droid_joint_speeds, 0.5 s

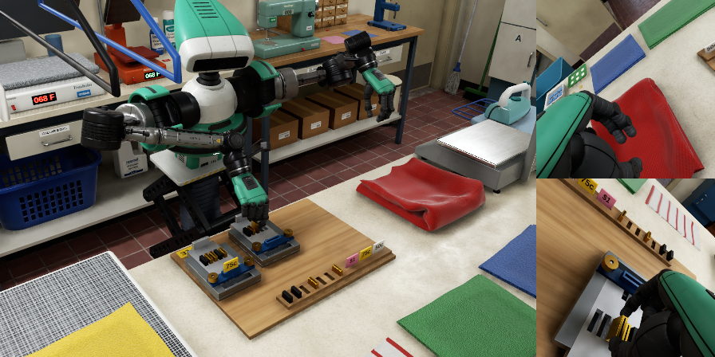R joints 133 53 -122 132 64 -71 90, 456 -147 65, -2 -1 -100, 99 -12 -1, 14, tips 15 27 124, 16 66 125, 7 45 63, -10 42 56, -22 42 51. L joints 107 73 -62 113 82 -93 37, 482 304 264, 1 0 -100, -100 0 -1, 24, tips 15 -28 124, 24 -66 125, 7 -66 125, -10 -40 66, -22 -39 60. Torso joints 215. Base. Camera 1347 -924 870, -64 59 -49, 67 74 2

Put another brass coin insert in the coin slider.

[-0.06, -0.01, -0.03, 0.00, -0.08, 0.02, 0.04, 1.00, 0.000, 0.000, 0.000, 0.000, 0.000, 0.000, 0.000, 0.000, 0.000, 0.000, 0.000, 0.000, 0.000, 0.000, 0.000, 0.00, 0.00, 0.00, 0.00, 0.00, 0.00, 0.00, 0.75, 0.000, 0.000, 0.000, 0.000, 0.000, 0.000, 0.000, 0.000, 0.000, 0.000, 0.000, 0.000, 0.000, 0.000, 0.000, 0.000, 0.000, 0.000, 0.000]
